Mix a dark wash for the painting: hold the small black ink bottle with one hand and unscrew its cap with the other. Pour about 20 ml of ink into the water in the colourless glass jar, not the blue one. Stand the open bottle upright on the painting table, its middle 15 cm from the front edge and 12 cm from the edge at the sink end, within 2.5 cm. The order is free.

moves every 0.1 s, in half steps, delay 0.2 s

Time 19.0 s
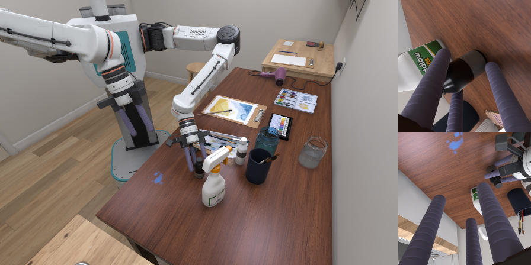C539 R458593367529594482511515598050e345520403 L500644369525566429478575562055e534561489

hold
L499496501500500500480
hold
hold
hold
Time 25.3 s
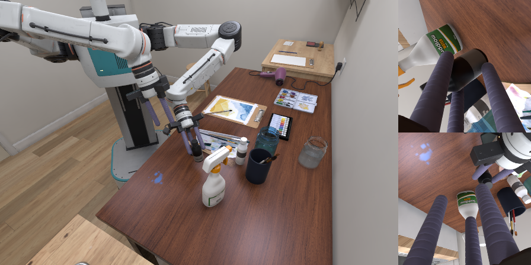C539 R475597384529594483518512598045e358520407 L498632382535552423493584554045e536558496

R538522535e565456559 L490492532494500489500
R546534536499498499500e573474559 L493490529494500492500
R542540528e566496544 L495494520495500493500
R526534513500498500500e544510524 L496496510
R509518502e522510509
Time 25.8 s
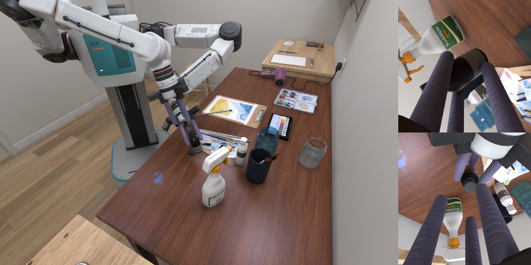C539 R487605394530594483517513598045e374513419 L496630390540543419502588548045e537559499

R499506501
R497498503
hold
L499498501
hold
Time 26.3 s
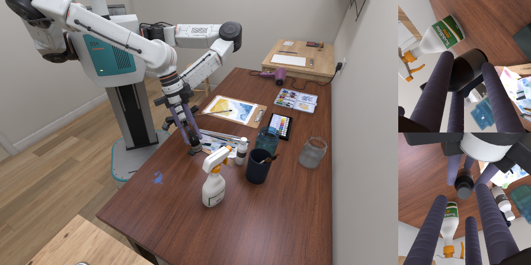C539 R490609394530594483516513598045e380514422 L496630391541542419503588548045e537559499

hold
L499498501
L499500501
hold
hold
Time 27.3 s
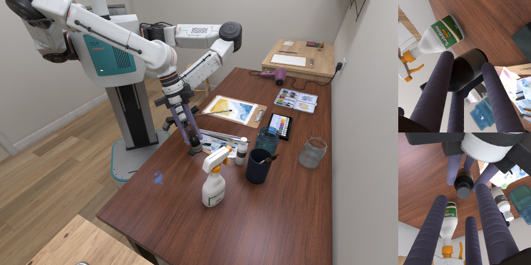C539 R490610394530594483514513598038e380514422 L496631391541542419503588548045e537559499

R503524500494482503500
R501520499494484503500
R503518500497490503500
R503516500
R503514497
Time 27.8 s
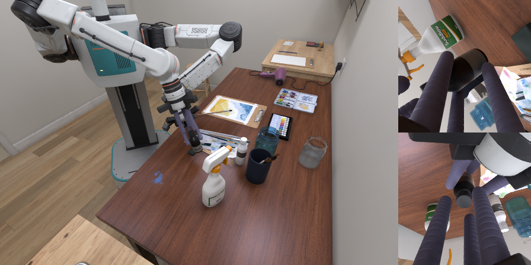C539 R491615394530594483501518598034e382518421 L496631391541542419503588548045e537559499

R501510499
R500506500
hold
R496498502
R496496502499500499479
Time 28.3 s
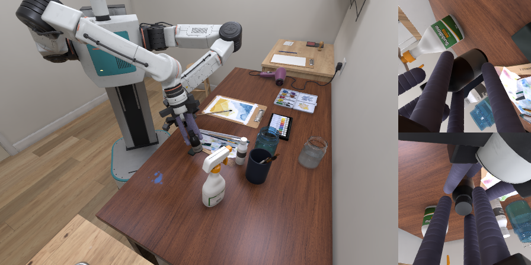C539 R493619393529594483499518598034e384521420 L496631391541542419503588548045e537559499

hold
hold
hold
hold
hold
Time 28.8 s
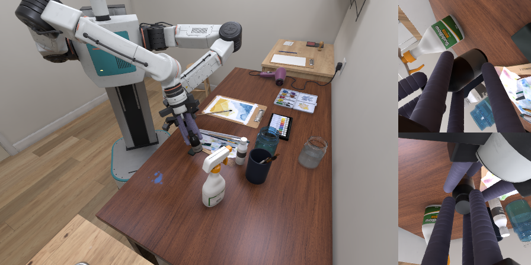C539 R492619393530594482499519598024e384521420 L496631391541542419503588548045e537559499

hold
hold
hold
hold
hold
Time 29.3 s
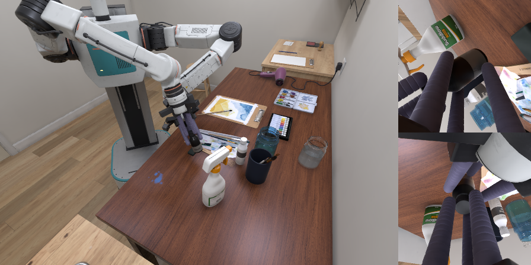C539 R492619393530594482499519598023e384521420 L496631391541542419503588547045e537559499

hold
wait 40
R496498502492474506500
R497498503485446511500
R496500504479430514500e490532472
R496500504477422514500e483548460
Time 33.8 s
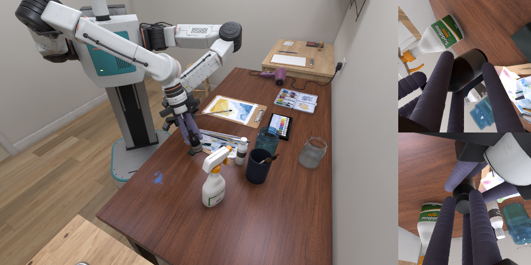C539 R493619393530594482492521597023e384521420 L496631391541542419503588547045e537559499

R494498503475418515500e483548463 L497496497501502499500
R496498504475420515500
R497498506477422514500
R497498506478424515500
R497498506478424515500
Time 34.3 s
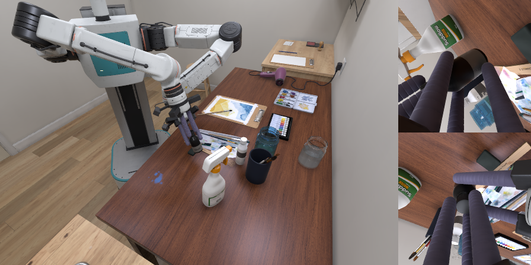C539 R492619392530594482425535557022e380529413 L496631391542542420503588548045e537559498

R496498504478422515500
R496498504478422515500
R496498507478422515500
R496498507478424515500
R496498507478424515500
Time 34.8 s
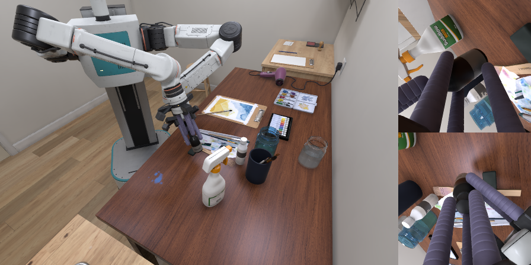C539 R492619392530594482405529493022e379530412 L496631391541543420503588548045e537559498

R497498506478422515500e504504501
R496498504478422515500
R495498506477422517500
R495498506477424517500
R496498507478424515500
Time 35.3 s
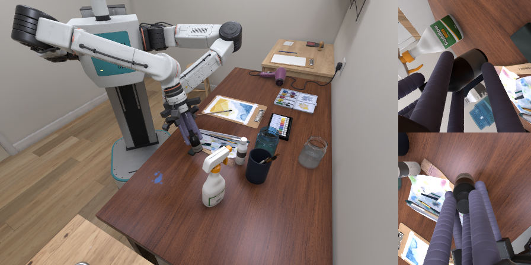C539 R492619392530594482432508427022e379530412 L496631391541543420503588548045e537559498

R497498506478424515500
R496498504477422517500
R495498506477422517500
R495498506477424517500
R495498506477424517500
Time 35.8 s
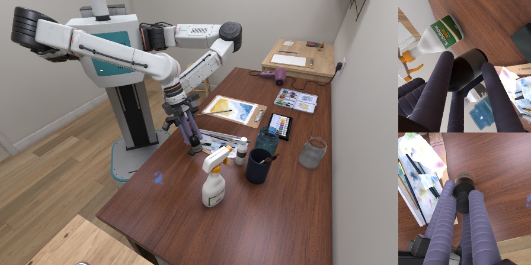C539 R492618392531593482505480402022e378531411 L496631391541543420502588548045e537559499

R496498504477424517500e510504504
R496498504477424517500
R496498504477424517500
R496498504477424517500
R496498504477424517500
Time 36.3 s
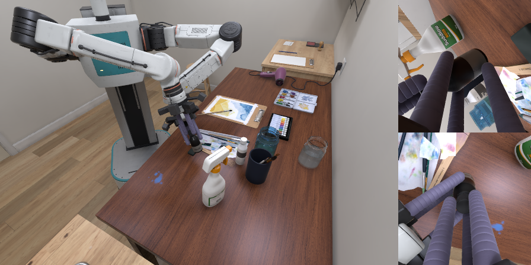C539 R492618393531593482569465437022e378531411 L496631391541542419502588547045e537559499

R496498504477424517500
R496498504477424517500
R496498504475424515500
R496498504475424515500e509500505
R496498504477424517500
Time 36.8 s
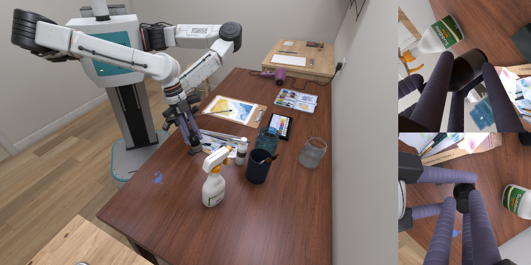C539 R492618393531594483595470506022e378532410 L496631391541542419502588547045e537560499

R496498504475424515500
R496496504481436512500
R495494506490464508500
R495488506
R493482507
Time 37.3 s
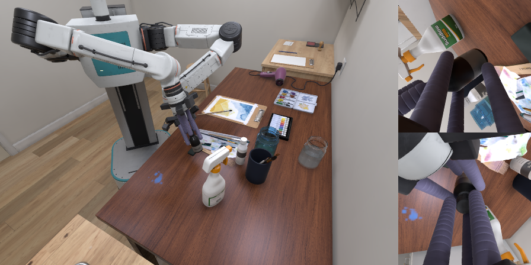C539 R492618393530594483574489567022e378531411 L496631391541542419503588548045e537559498

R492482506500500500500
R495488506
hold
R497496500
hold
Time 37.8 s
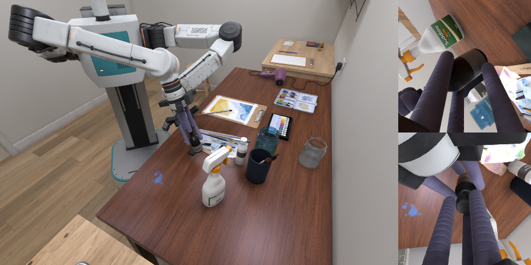C539 R491615394530594483573490568023e377530411 L496630391542542420503588548045e537559498

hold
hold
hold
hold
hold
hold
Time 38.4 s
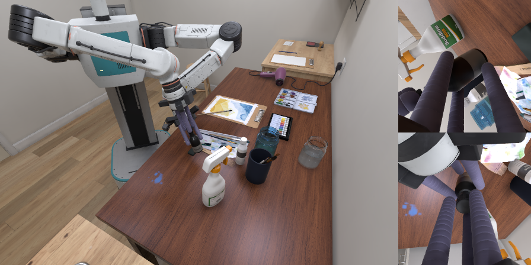C539 R491615394530594483573490568024e377530411 L496631391542542420503588548045e537559498

hold
hold
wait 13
R489490498
R478480491 L499496501
R461470478501504501500 L503488503
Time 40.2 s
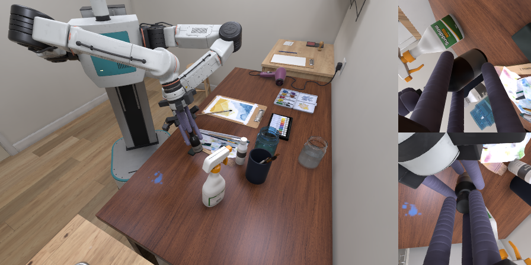C539 R491615394530594483573490568022e377530411 L496631391542542420503588548045e537559498

R443468462504508504500 L510478501
R427478447509514508500 L520468499
R421492436512520511500 L531458499
R423506430510524512500e477504487 L544444499
R426518430510526512500e485508489 L557434500501502499500
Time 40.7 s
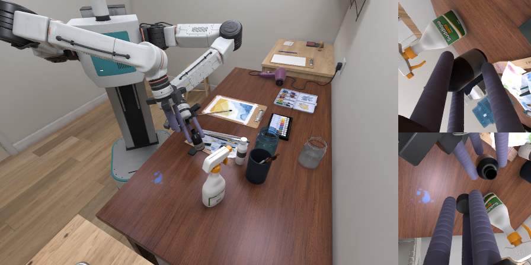C539 R481609387527595483576490565022e367526407 L498628391541542420503588548045e538558502

R429526430510526512500 L569430501507504495500
R430536431510524512500 L575432501512504492500
R432546432510524512500 L578436501517504491500
R436554436510524512500 L579440499519506491500
R444562443510522512500 L585444499519506491500
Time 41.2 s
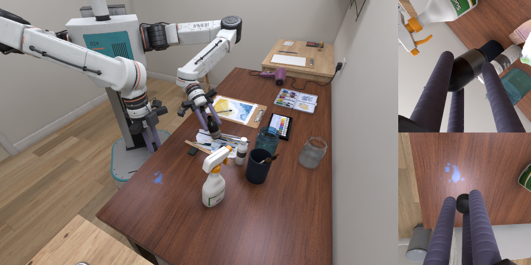C539 R460615366512599490590493543022e361529403 L516610390541546421507585552045e539556522

R450570448509518511500 L588448502521508489500
R458580457506514508500 L591454502523508486500
R469582466503512506500 L591458502526508486500e500490497
R479572481 L593464501526508486500
R488556492 L595470503528510485500
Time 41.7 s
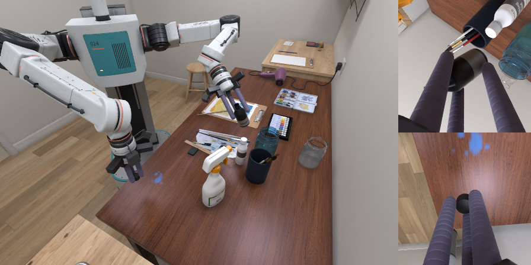C539 R446632351501600499597499525022e363543399 L538598390540556427517574566045e539555531

R494540497 L596474504528510485500
R497526500 L598480503530510484500
R499518501 L598488503530510484500
R499514501 L596494501530510484500
R497508503 L596500504529510483500
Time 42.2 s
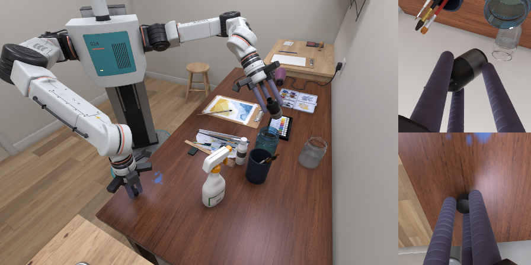C539 R443649347499600499598501522022e365553398 L567590390542569441534548581045e539550526

R497502503500500500523 L596506504530510482500e493480439
L596518504532510483500
L595528503530510484500
L592536503528510485500
L586544503525510485500
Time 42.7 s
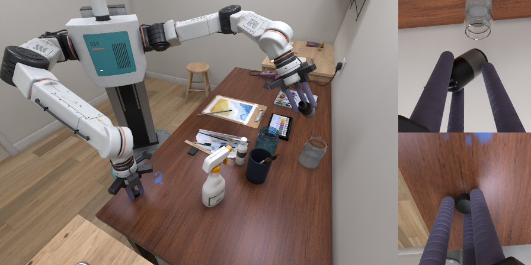C539 R443651347499600499598501522038e365554398 L595592390547578459547518587045e537543512

R494486503 L578554504522508485500
R493474505 L568558503519508488500
R486454506 L552552502515506489500
R475438510 L536542503510504492500
R462436512496504496500 L520528505507502495500
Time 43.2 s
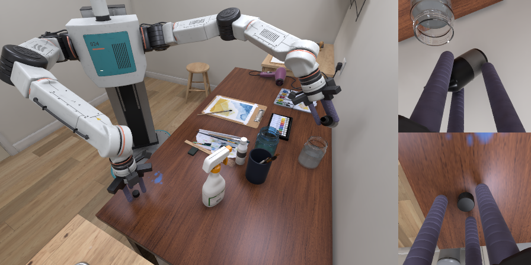C539 R443650347499600499598501522045e364552398 L617604391553580472554494584045e533545493

R455442516491506489500e429440495 L507518504
R450448516488506486500 L502508504
R448452518487508485500 L499502504500500497500
R446456521485508484500
R444460522484508482500 L496498502
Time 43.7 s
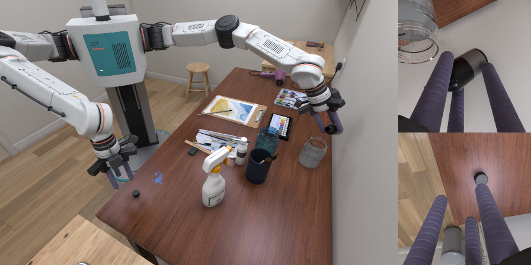C539 R433633350506600492598496518045e346536397 L625614391555580476556486582045e531550486

R440462524482510481500
R438462527479512481500
R435462530479512481500
R436466534481510480500
R442468537482508481500
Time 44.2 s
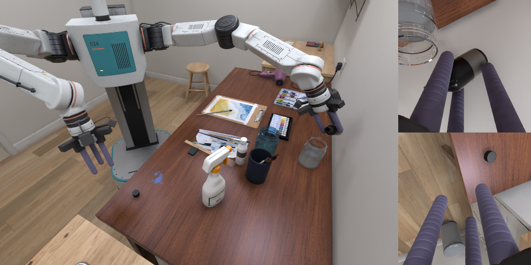C539 R418623356521594474598481511045e318524402 L625614391556579476556485581045e531551486

R456474533487508485500
R473484524492506490500
R485492513
hold
R496498502500500500500
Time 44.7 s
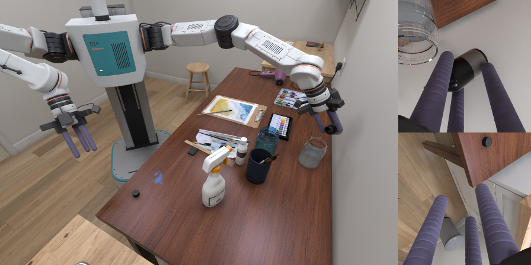C539 R405615364533585459594468508045e296521411 L625614391556579476556485582045e531551485

hold
hold
hold
hold
L496492504
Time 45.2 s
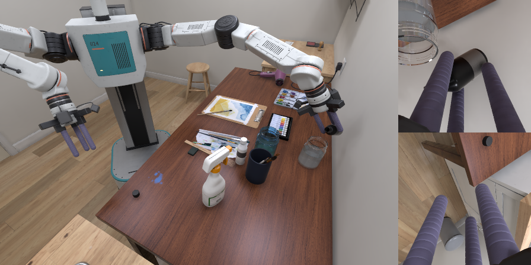C539 R404615365533585459594467508045e295521411 L625614391556579476556485581045e531551485

hold
hold
hold
hold
hold
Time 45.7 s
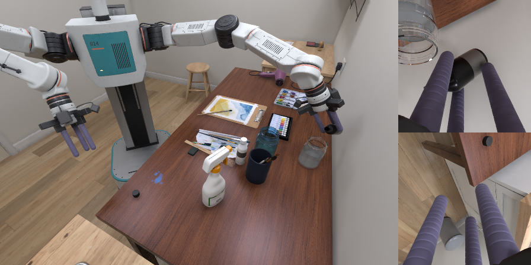C539 R404615365533585459594467508045e295521411 L625614391556579476556485581045e532550486

hold
hold
hold
hold
hold
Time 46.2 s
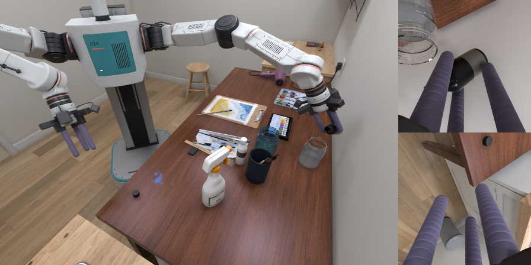C539 R404615365533585459594467508045e295521411 L625614391556579476556485581045e532550486

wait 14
L497498503503500497500
L496500502504500493500
L494504503508500485500
L494506503512502481500
L496502502513502477500
L497498503514500475500
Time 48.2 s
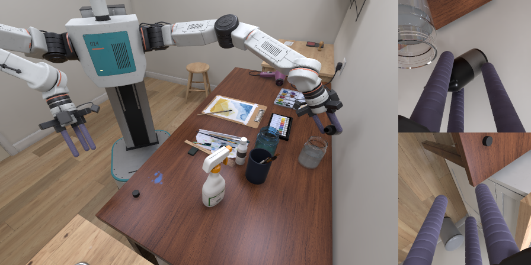C539 R404615365533585459594467508045e295521411 L625615391560577479555479581045e531550486

L497496503513498477500
L496496502510500480500
L496496502510500480500
L497494503511500483500
L496494502511500483500
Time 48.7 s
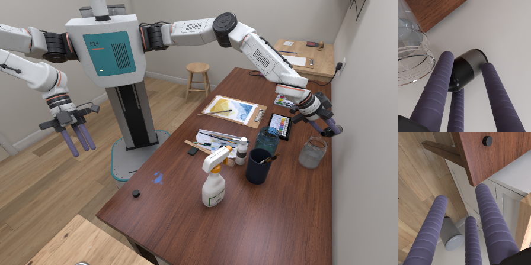C539 R404615365533585459594467508045e295521411 L624616391575565487549459577045e530548483

L494494500511500483500
L496496502508498485500
L496494502504500490500
L497494503501500496500
hold
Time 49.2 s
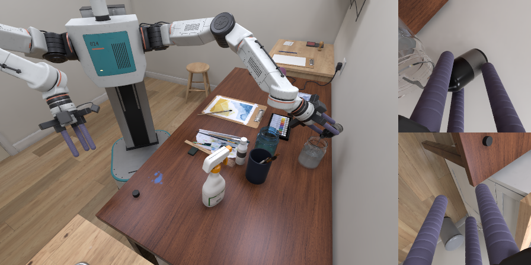C539 R404615365533585459594467508045e295521411 L624615391584553493541444572045e527548478

hold
hold
hold
hold
hold
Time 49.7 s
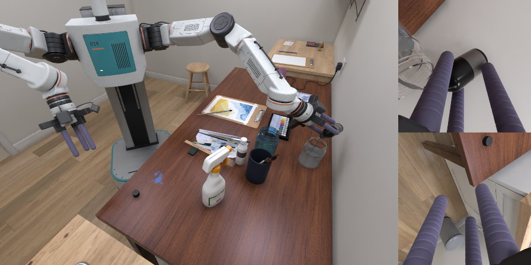C539 R404615365533585459594467508045e295521411 L624615391585552493540443572045e527547478

hold
hold
hold
hold
hold
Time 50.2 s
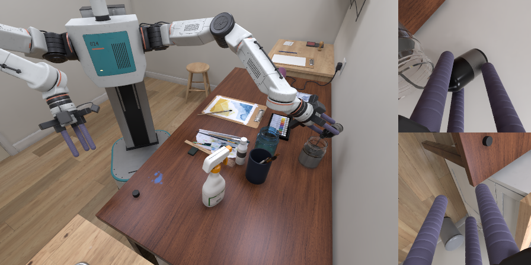C539 R404615365533585459594467508045e295521411 L624615391585552493540443572045e527547478

hold
hold
hold
L497496503499500501500
L497496503496500507500
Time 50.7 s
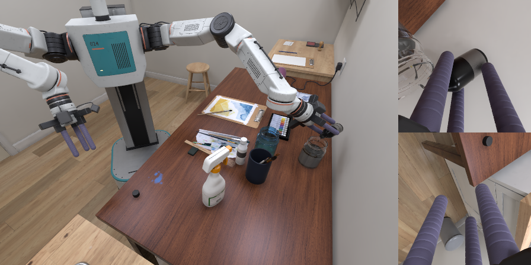C539 R404615365533585459594467508045e295521411 L624615391585552493540443572045e527547478

L499498501492500515500
L499498501488500519500
L497498503487500523500
L497496503484500526500
L497496503483500528500
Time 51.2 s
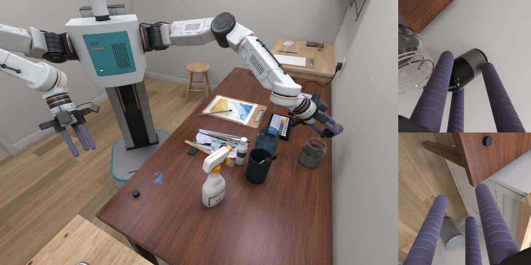C539 R404615365533585459594467508045e295521411 L624616391580559490545451575045e528548480

L496494502483502528500
L496488502484502526500
L496484502487500523500
L496486502491500516500
L494490500495500509500
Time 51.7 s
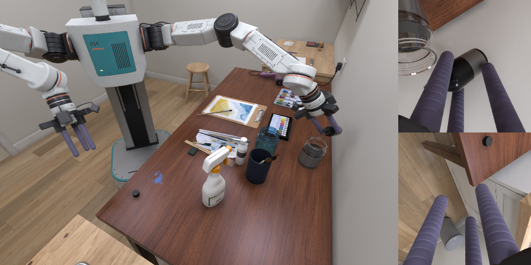C539 R404615365533585459594467508045e295521411 L624615391564574481554474580045e531549485

hold
hold
hold
hold
hold
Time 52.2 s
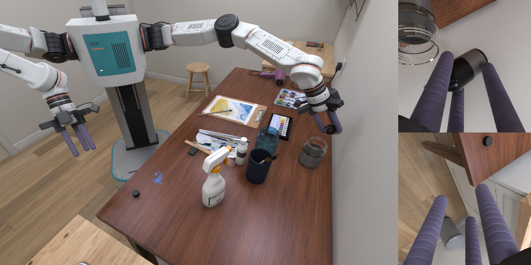C539 R404615365533585459594467508045e295521411 L624614391556580476556484581045e531550486

hold
hold
hold
hold
L489486506499500501500
